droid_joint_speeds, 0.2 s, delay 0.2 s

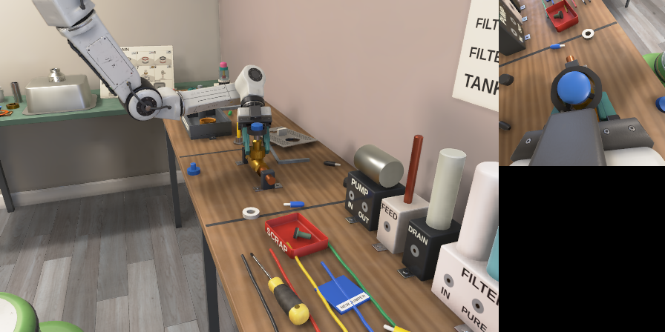R joints -41 27 31 67 -55 -110 109, 781 -5 80, -18 -69 -71, -97 25 0, 45. Torso joints 562. Camera 408 -967 497, 31 86 -41, 94 -35 -1

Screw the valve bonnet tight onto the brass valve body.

[0.02, 0.03, 0.00, -0.05, 0.00, -0.01, 0.04, 0.63, 0.000]
